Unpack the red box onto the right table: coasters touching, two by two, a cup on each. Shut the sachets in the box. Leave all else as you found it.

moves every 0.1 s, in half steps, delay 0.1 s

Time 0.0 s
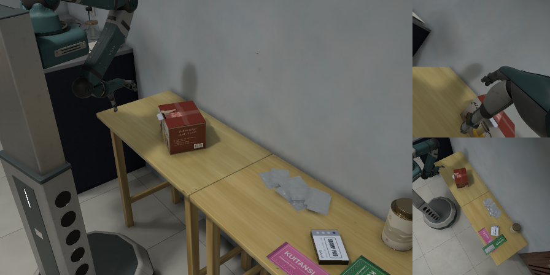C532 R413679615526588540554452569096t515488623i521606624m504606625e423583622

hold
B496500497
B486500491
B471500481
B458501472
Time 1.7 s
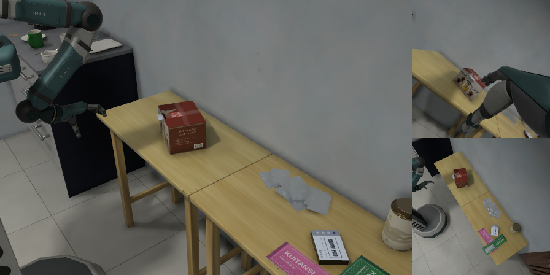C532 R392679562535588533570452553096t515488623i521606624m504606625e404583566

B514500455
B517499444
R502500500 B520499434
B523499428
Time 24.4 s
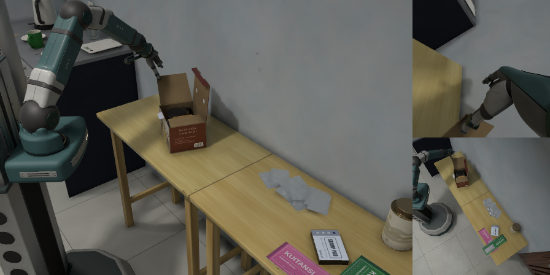C532 R445669669539591510502488599071t515488623i516604624m506544574e394581565

R528434443510528519500
R538468425508530517500
R545492416508532517500
R549504412509532515500
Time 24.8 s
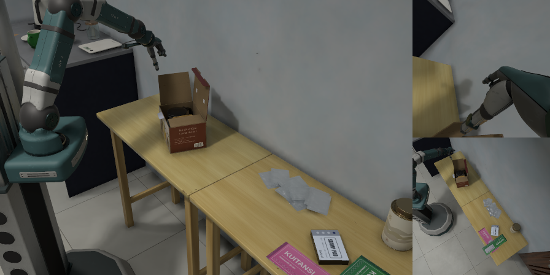C532 R449655657529595511523482595071t515488623i516604624m506544574e392572553

R551510413507532515500
R549516412507530515500
R547534416507530515500
R544554422505530515500
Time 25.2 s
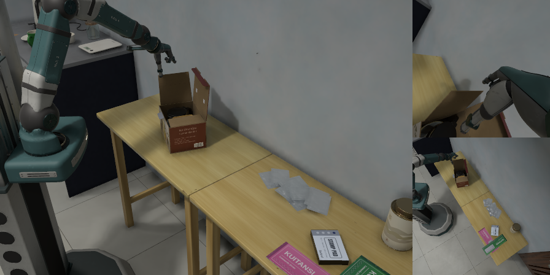C532 R458657640520597511547480586071t515488623i516604624m506544574e392568545

R541576436503524512500
R533588451501520510500
R528594459501518508500
R524588462501516508500
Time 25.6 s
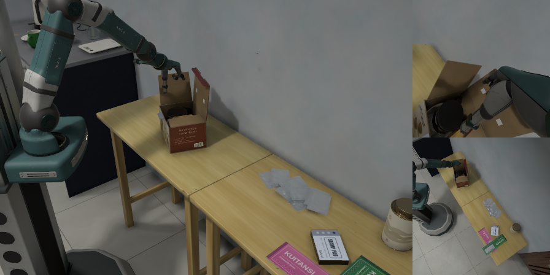C532 R466671627513598511563483576071t515488623i516604624m506544574e397570545

R515554475
R507520489
R502502496
R502498498500500500500
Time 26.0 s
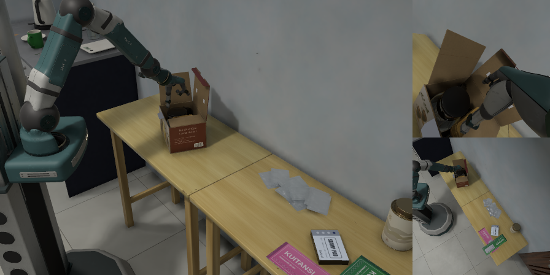C532 R469683622510599511569485571071t515488623i516604624m506544574e403574548

hold
R500498500
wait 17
R500500500
hold
hold
hold
hold
hold
hold
R502530502
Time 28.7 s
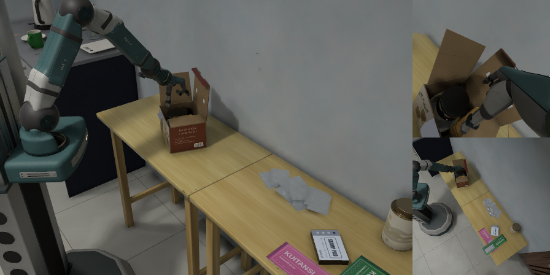C532 R469683622510599511569485571071t515488623i516604624m506544574e403574548

R504556504
R506564503
R504552496
R503532488500502500500
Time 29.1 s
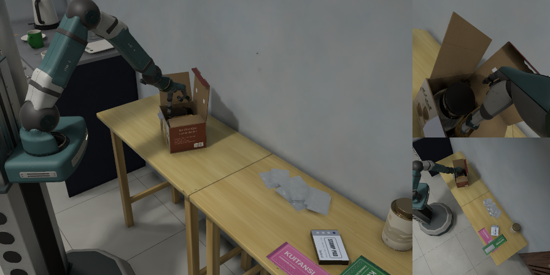C532 R470692622510599511569485571071t515488623i516604624m506544574e407578552

R506512484500504500500
R506496484
R503484486500502500500
R503470488500502500500
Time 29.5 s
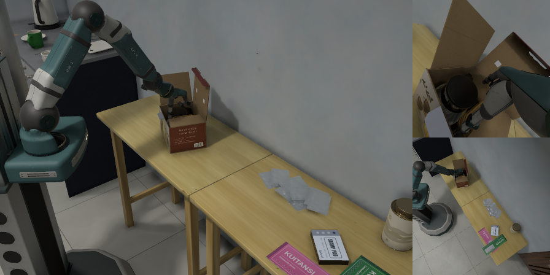C532 R471696620510599511570485570071t515488623i516604624m506544574e409579553

R505460486500502500500
R508454477500504500500
R512452465500506500500
R517458451500510500500t496499499
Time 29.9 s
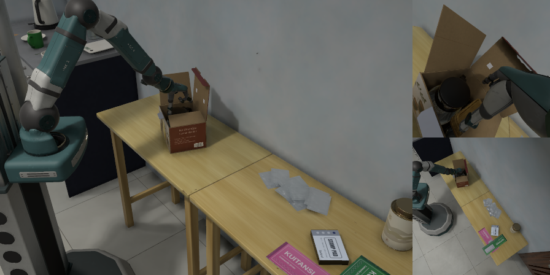C532 R472688617511599510572485568070t518489623i516604624m506544574e405575548

R520470444500510500500
R522482440500512500500
R524492438500512500500t500499500
R523500436500512500500
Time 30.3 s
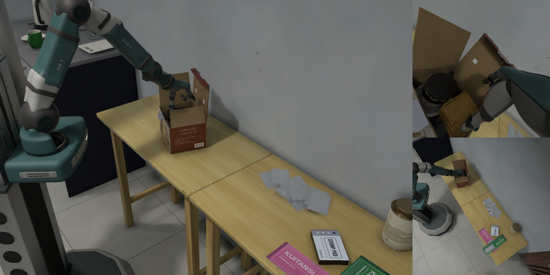C532 R476682606512599510577485562070t515488623i516604624m506544574e402571541

R523506436500512500500
R522516438500514500500
R522524444500512500500
R514520463
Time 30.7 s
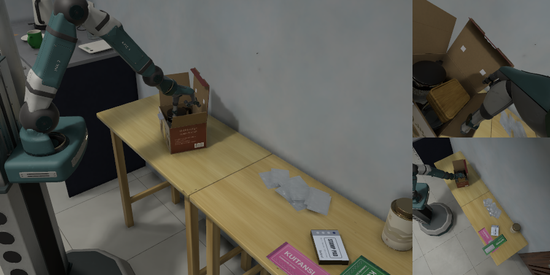C532 R480683593513599509582485555071t515487623i516604624m506544574e403570537

R506508484498502500500
hold
hold
hold
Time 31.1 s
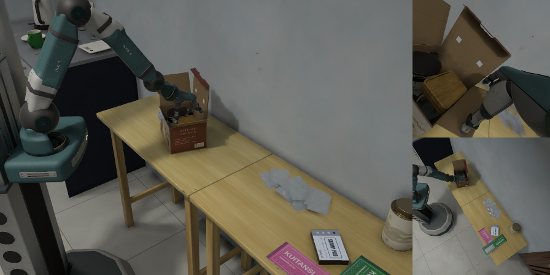C532 R482685588513599508584485552071t515487623i516604624m506544574e405570536

hold
R493472487500502502500
R482448478
R447444485499498506500
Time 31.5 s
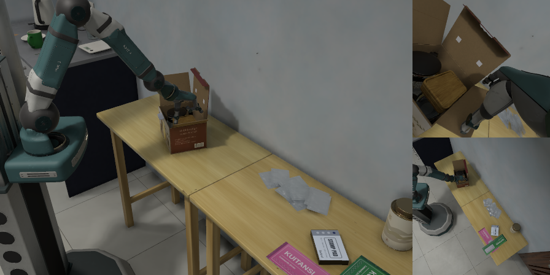C532 R481684588512599508584486552071t515487623i516604624m506544574e403569535

R423464502499496510500
R443494530507502515500
R479522552514514520500
R508540563518520522500
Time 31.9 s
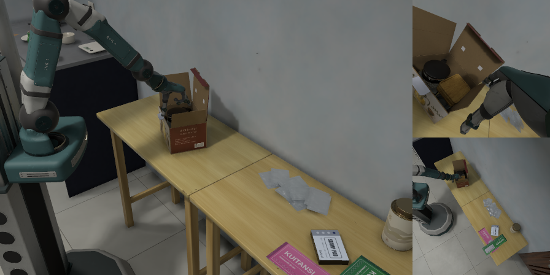C532 R469676588507599509585490552071t515487623i516604624m506544574e393564530

R518544562518524520500
R522542561518524518500
R522540557518524516500
R514526538511516511500
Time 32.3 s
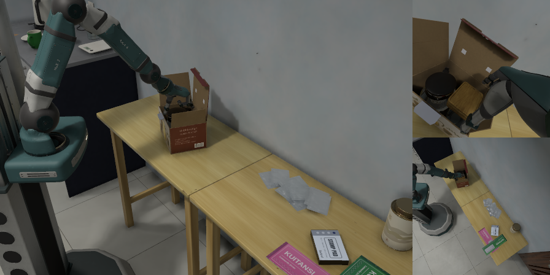C532 R472684601494597522593497536071t515487623i516604624m506544574e402570539

hold
hold
hold
hold
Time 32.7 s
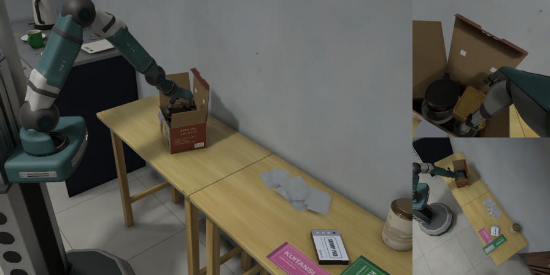C532 R474688606491596527595501530071t515487623i516604624m506544574e406573543

hold
R508518499496496498500
R516536498494494497500
R514550499
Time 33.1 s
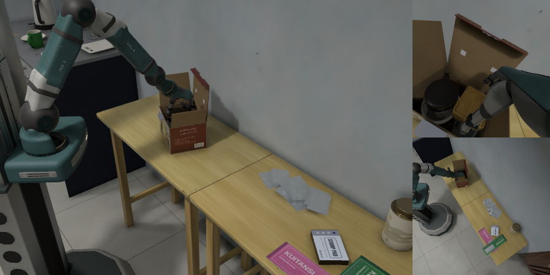C532 R474689606491596526595500531071t515487623i516604624m506544574e407574543

R506548499498498500500
R500540498
R500528498
R500516498
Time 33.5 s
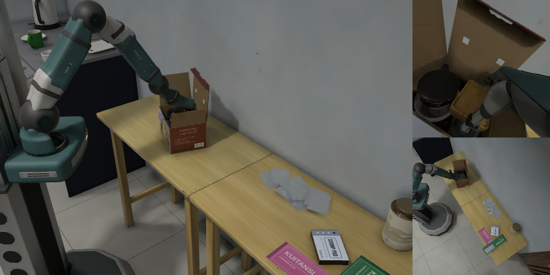C532 R476698606491597524594500533071t515487623i516604624m506544574e412578547

hold
R500500500
hold
Rt500506501i500493501
Rt500512502i500488501
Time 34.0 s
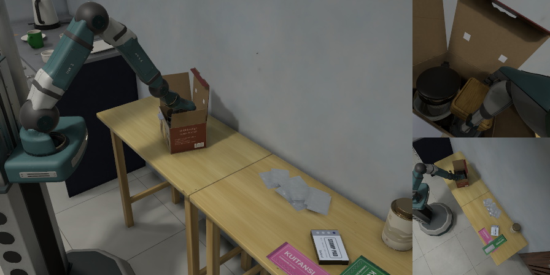C532 R476700605491597524594500533071t515487623i516604624m506544574e413580548

Rt500509501
Rt500503501i499500500
Rt500507502i500499501m500500499
Rt500512502i500492502m500500497
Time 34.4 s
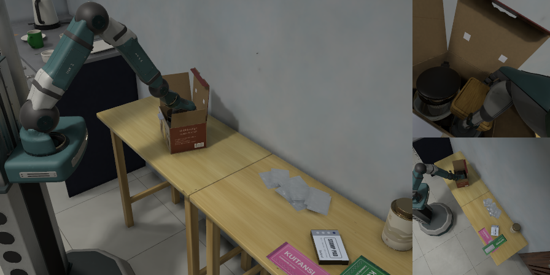C532 R476700605491597524594500533061t515494624i515597626m506544574e413580548

Rt500513502i501488502
Rt500513501i500487502m500500497
Rm500500497
Rm501500497
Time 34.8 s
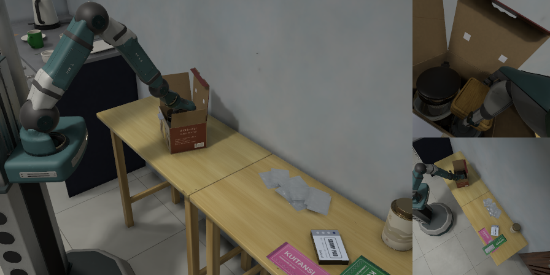C532 R476700605491597524594500533059t515496625i515597626m506544571e413579548

Rm501500497
R500496500
R500476500m500500497
R496450498
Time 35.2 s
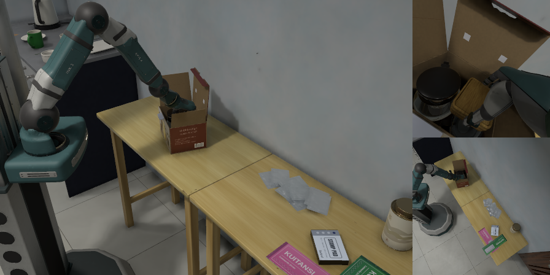C532 R476700605491597524594500533059t515496624i515597626m507544567e413579548

R487424493i501487502m500500497
R477410486
R475406471500502500500
R481410452502506500500m500501498
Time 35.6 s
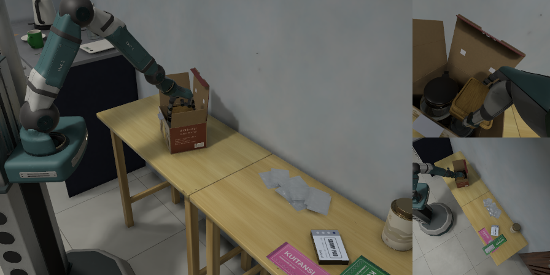C532 R473684603492597524594500533059t515496624i516597626m507544564e405572541

R502440420502516500500
R525474394502526502500
R544500384504532502500
R556514383504534500500
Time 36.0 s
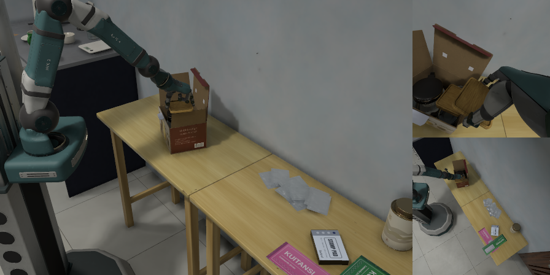C532 R475673586495596527598500520059t515496624i516597626m507545562e394565530

R569528390504534500500
R580540402504532500500
R591552415502528500500
R594558421502524500500
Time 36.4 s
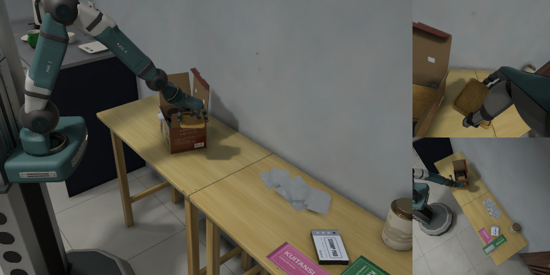C532 R489679566501595531600500497059t515496624i516597626m507545562e400566526

R594560427502522498500
R592560429502522498500
R589558431502520498500
R585556430502520498500
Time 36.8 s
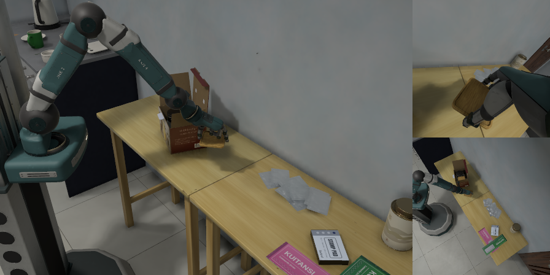C532 R508691552505595532598501481059t515496624i516597626m507545562e417575526

R579554432502518496500
R575552433502518496500
R573550435502516498500
R569550435502516498500
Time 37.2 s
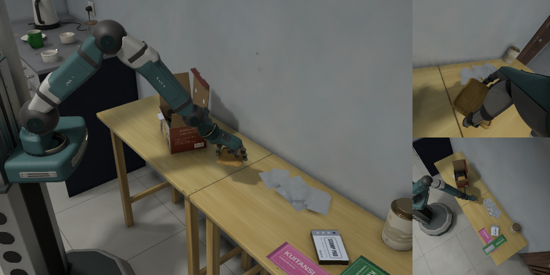C532 R524702540510594533595500469059t515496624i516597626m507545562e431586522

R567548434502516498500
R567546434502516498500
R567546436502514498500
R562544440502512498500
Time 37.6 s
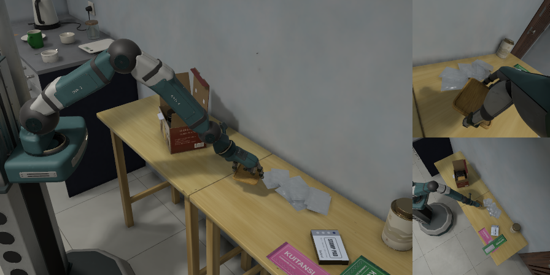C532 R538711527514593533591501459059t515496624i516597626m507545562e441598517

R538530460500508498500
hold
hold
R500500498
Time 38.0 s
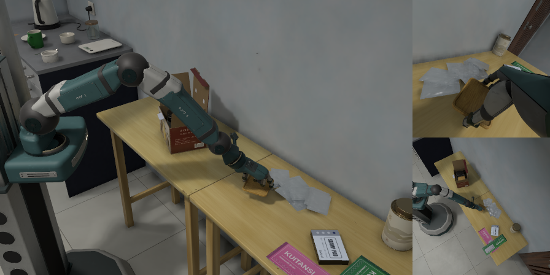C532 R545716521516593533589501455059t515496624i516597626m507545562e446607514

R502504498
R500520498
R500538500
R500546500
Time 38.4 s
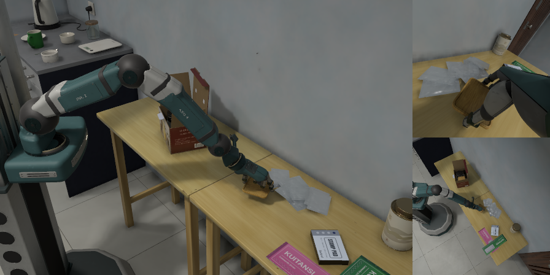C532 R545719520516593533589500455059t515496624i516597626m507545562e447608514

R500544500
R500532500
R500524500
R498514500
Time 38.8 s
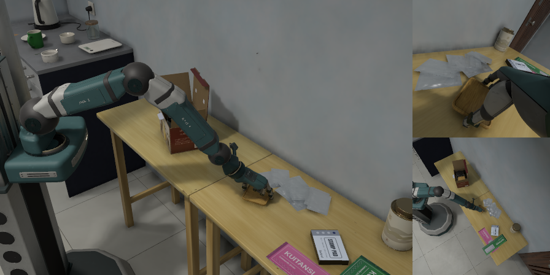C532 R545727521516593533589500455059t515496624i516597626m507545562e450614514

hold
hold
Rt500509502i500490502
Rt500503501i500497501
Rt500499500i500501500
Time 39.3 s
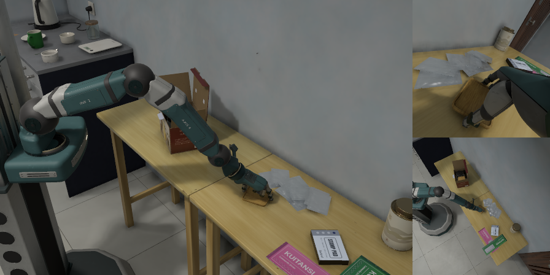C532 R545728521517593533589500455060t515495625i516597626m507545562e450615514

Rt500497500i500503500
Rt500496499i500504499
Rt500493498i500506498m500499505
Ri500508497m500499506
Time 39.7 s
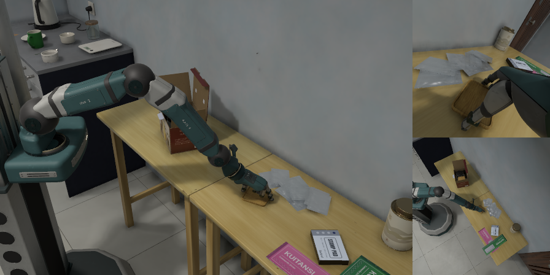C532 R545728521516593533589500455066t515491624i516600626m507545562e450615514

Rt500497499i500507497m500500506
Ri499507497m499500506
Ri499507497m499500506
Ri500504498
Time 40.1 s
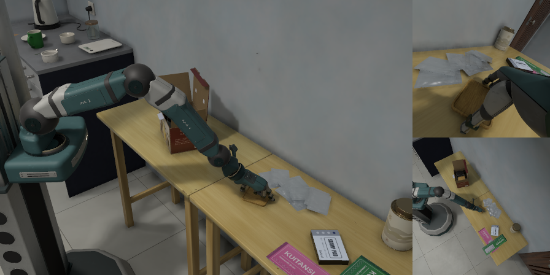C532 R545728520516593533589500455071t515487623i516604624m506544571e450615514

Ri500502499
hold
Ri500502499
Ri500503499
Ri500504498
Ri500505498
Ri500503499
hold
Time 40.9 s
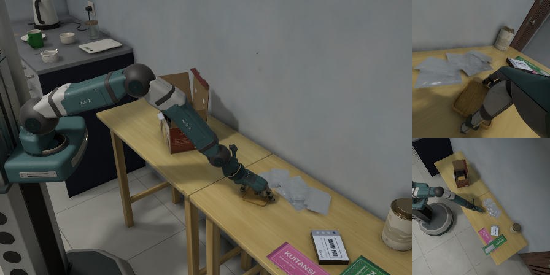C532 R545728520516593533589500455071t515487623i515603625m506544574e450615514

Ri500502499
hold
hold
hold
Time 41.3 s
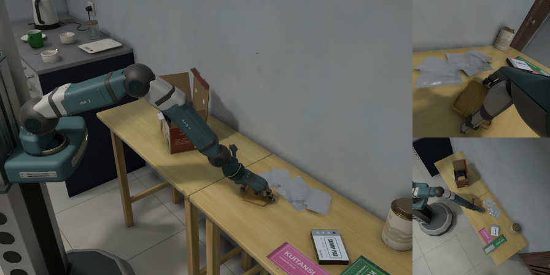C532 R545728520516593533589500455071t515487623i515603625m506544574e450615514

hold
Ri500505498
Ri500506498
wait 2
Ri499500500
Ri500498500
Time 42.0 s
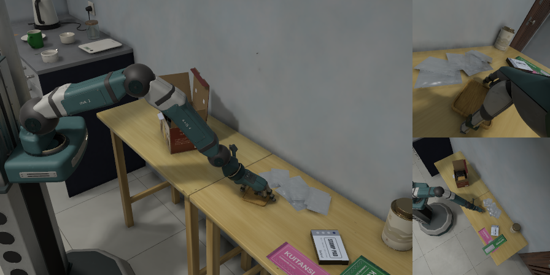C532 R545728520516593533589500455073t515487623i515608623m506544574e450615514

hold
hold
Ri500501500
hold
hold
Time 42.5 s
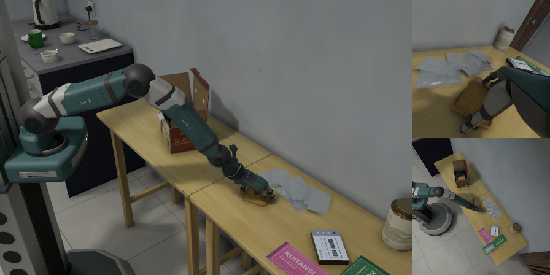C532 R545728520516593533589500455072t516487623i515606623m506544574e450615514

hold
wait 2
R500496500
R500470502
R493442507500498500500
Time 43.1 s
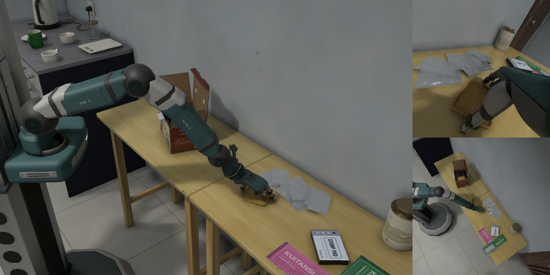C532 R545728520516593533589500455072t516487623i515606623m506544574e450615514

R465428533500494500500
R438428558498488500500
R422430577498484502500
R415434582498482502500
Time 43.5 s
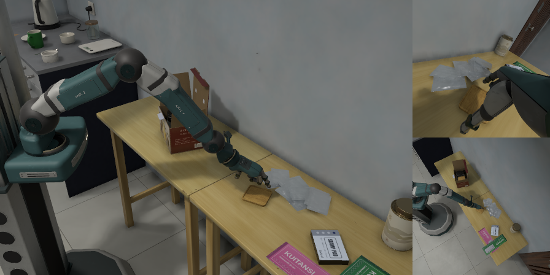C532 R538715527516593533591500459072t516487623i515606623m506544574e444602516

R413434584496480502500
R411434583496478502500
R409434583498478504500
R407434581498478504500
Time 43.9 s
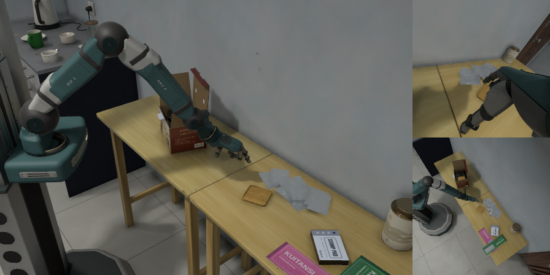C532 R521701542511594533596499471072t516487623i515606623m506544574e430585523

R408434579498478502500
R406434579498478502500
R404434579498476502500
R405436581496474502500
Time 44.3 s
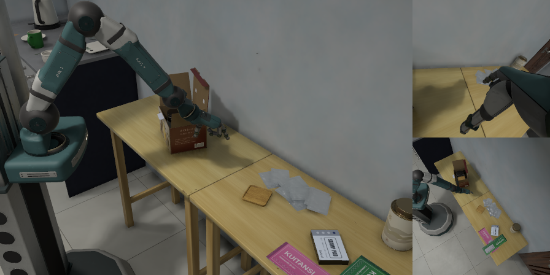C532 R501687558505595532599499486072t516487623i515606623m506544574e413573526

R410444593496470502500
R419456606496468502500t500501500
R432472620496466502500
R443488627496466502500
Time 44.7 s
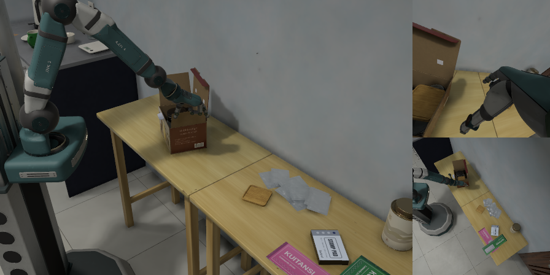C532 R483675575499596529600499506072t516487623i515606623m506544574e398565527

R455510628498468502500
R466534617498472500500
R485566585500482500500
R501582548
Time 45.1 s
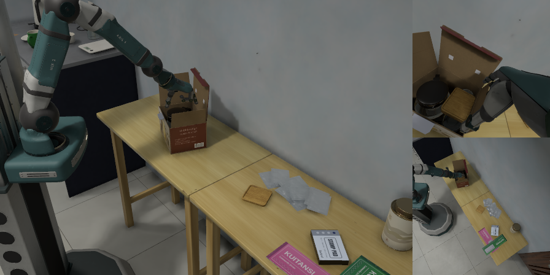C532 R474677599492596526596500528071t515488623i515606623m506544574e399568535

R504560522
R501524508
R498502502
hold
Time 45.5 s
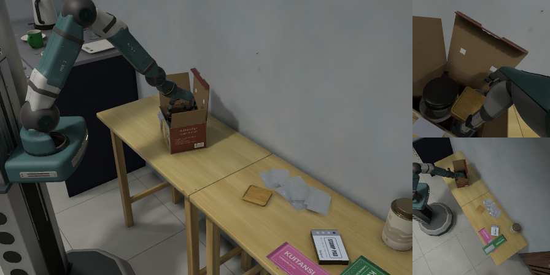C532 R474688605491596526595500531071t515488623i515606623m506544574e406573543

hold
hold
hold
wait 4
R508520501498498500500
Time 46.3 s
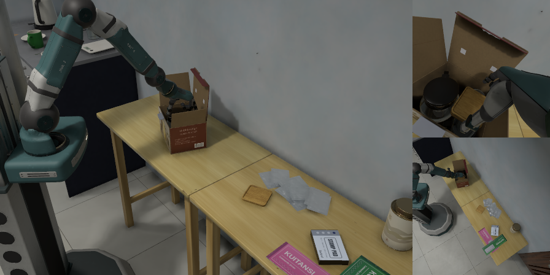C532 R474688605491596526595500531071t515488623i515606623m506544574e406573543

R514542501
R512556503
R504554500
R500544498
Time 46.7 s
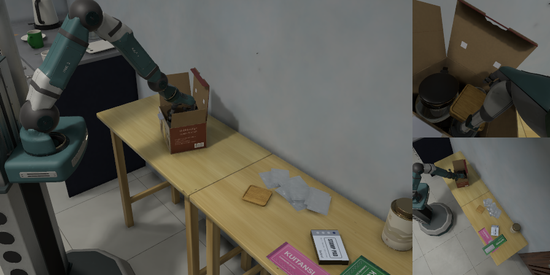C532 R476696605491597525595500532071t515488623i515606623m506544574e411577546

R500532498
R500518500
hold
hold
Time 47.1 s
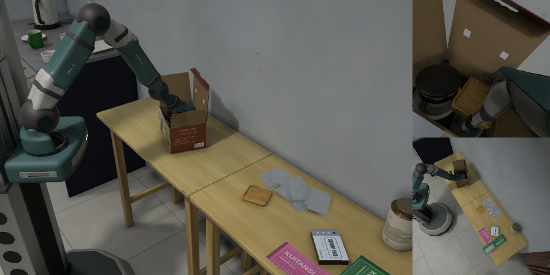C532 R476703605491597525595500532071t515488623i515606623m506544574e414581549

hold
R500500498500500500500
hold
hold
R500500498
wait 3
Rt500510502i500490502
Rt500511502i500489502
